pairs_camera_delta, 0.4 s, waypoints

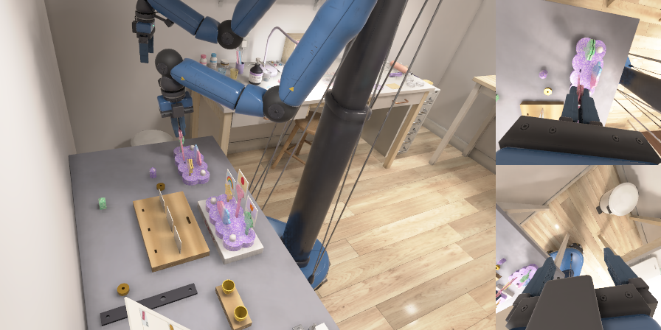R -380 -419 1257, -14 78 61, -5 -62 78, 94. L -215 -106 1045, -1 76 65, 94 -22 28, 9. Base. Camera 742, 14 -78 -61

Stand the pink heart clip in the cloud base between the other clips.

R: position x=+0 y=+0 z=-1 | L: position x=+4 y=+2 z=+17 rotation rx=+0.3 ry=-0.1 rz=+0.0 grip=-9 | base forward=+0 left=+0 turn_left=+0.0
